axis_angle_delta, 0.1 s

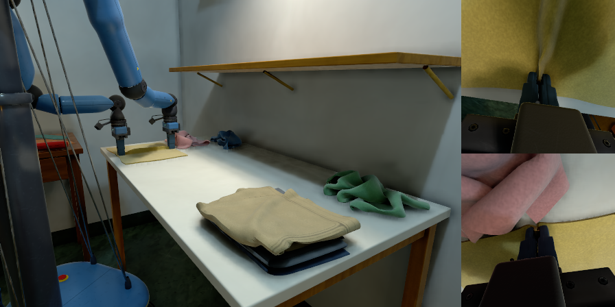R 550 -140 16, 0 0 -100, -57 -82 0, 7. L 351 -1 16, 0 0 -100, -57 -82 0, 7. Base. Camera -679 -970 350, 90 37 -25, 38 -92 0

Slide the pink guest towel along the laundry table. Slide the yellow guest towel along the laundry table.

right position: -0.1 0.0 -0.4; rotation: -0.07 1.00 0.01 0.2; gripper: 0.8
left position: 0.0 0.1 -0.4; rotation: 0.51 0.86 0.01 0.3; gripper: 0.8
base: 0.0 0.0 0.0
